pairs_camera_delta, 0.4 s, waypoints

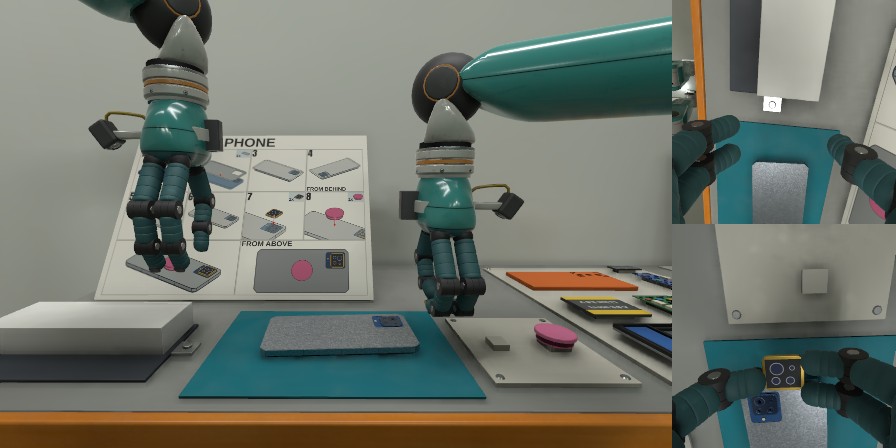R 116 95 351, 0 99 14, 2 14 -99, 22, tips 0 -20 129, 12 19 130, -12 18 130. L -162 24 333, -1 99 13, -4 -13 99, 63, tips 0 40 145, 12 -40 147, -12 -40 146. Base. Head 0 8. Camera 183, 0 -99 -14

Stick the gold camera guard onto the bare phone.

R: position x=-46 y=+7 z=+19 rotation rx=+0.4 ry=-1.1 rz=-0.2 grip=-15 thumb thumb_x=+0 thumb_y=+2 thumb_z=-1 index index_x=+0 index_y=-2 index_z=-1 middle middle_x=+0 middle_y=-2 middle_z=-1 | L: position x=-1 y=+0 z=-1 rotation rx=+0.0 ry=+0.1 rz=+0.0 grip=-1 thumb thumb_x=+0 thumb_y=+0 thumb_z=+0 index index_x=+0 index_y=+0 index_z=+0 | base forward=-1 left=+0 turn_left=+0.0 | head pan=-0.3 tilt=+0.1
